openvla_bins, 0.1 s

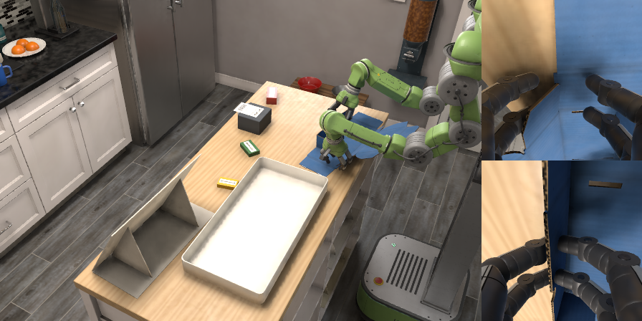R 418 -166 2072, -33 82 48, 78 52 -35, 0, tips 19 -9 146, 18 3 143, -18 -2 142, -18 -15 143. L 384 4 1899, 22 56 80, -72 -46 52, 43, tips 19 30 147, 18 -30 147, -18 -31 147, -18 30 147. Base. Camera 2133, -1 -77 -64

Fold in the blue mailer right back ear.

128 128 128 128 128 128 0 128 128 128 128 128 128 128 128 128 128 128 128 127 127 128 128 128 128 89 128 128 128 128 128 128 128 128 128 128 128 128 128 128 128
